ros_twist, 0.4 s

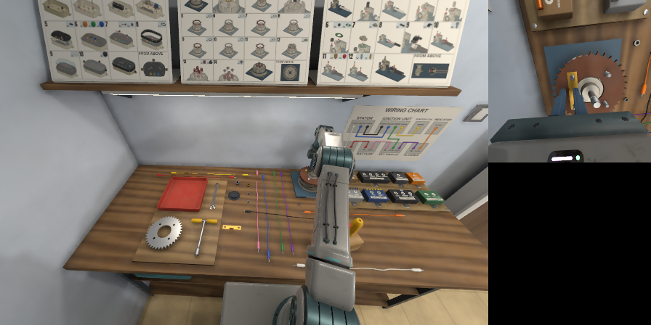R 732 -196 99, 0 0 -100, -100 2 0, 14. Base. Head 2 41. Camera 8 153 760, 75 3 -66, 4 -100 0

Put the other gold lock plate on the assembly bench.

twist: {linear: {x: 0.000, y: 0.000, z: -0.001}, angular: {x: 0.00, y: 0.00, z: 0.00}}
gripper: {position: 0.000}
cmd_vel: {linear: {x: 0.000, y: 0.000}, angular: {z: 0.000}}
head: {pan: 0.00, tilt: 0.00}
